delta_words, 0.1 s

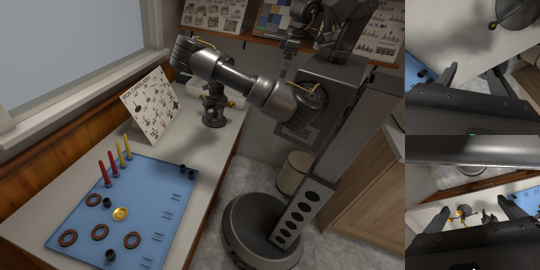R 353 304 803, 0 100 0, -38 0 -92, 110. L 99 594 844, 0 100 -1, 93 0 37, 67. Base. Camera 766, 5 64 77, 100 -8 0

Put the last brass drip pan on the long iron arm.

R right 0 tipaway 0 L left 31 down 8 near 47 tipaway 0 B500500500
